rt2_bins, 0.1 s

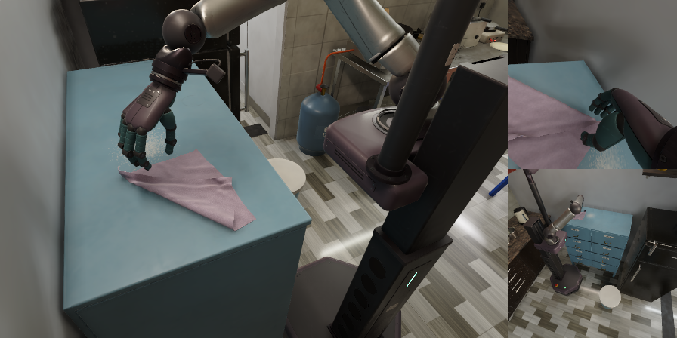R 136 583 1191, 0 4 -100, -49 87 3, 44, tips 15 17 124, 21 76 125, 4 76 125, -13 76 122, -28 79 109. Camera -372 610 1575, 68 -32 -66, -41 -91 2

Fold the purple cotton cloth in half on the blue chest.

0 123 118 127 129 128 141 138 128 128 128 128 128 128 128 128 128 128 128 128 128 128 128
